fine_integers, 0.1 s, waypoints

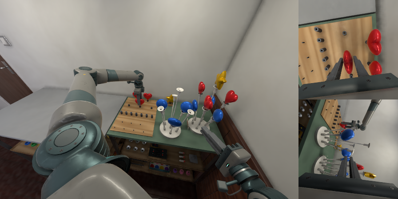R 499 86 240, 52 84 -12, 6 10 99, 9. L 536 630 67, 0 0 -100, 81 59 0, 43. Base. Head 46 38. Camera 114 65 651, 54 57 -62, 72 -69 0
49944,8626,24003,5796,20320,18034,949,53579,62989,6675,-14215,-27998,-5,4326,0,0,0,8057,6631

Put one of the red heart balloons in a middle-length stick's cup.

49978,8608,23969,5740,20327,18079,975,53584,62991,6697,-14268,-27988,-115,3526,-46,39,-1,8035,6632
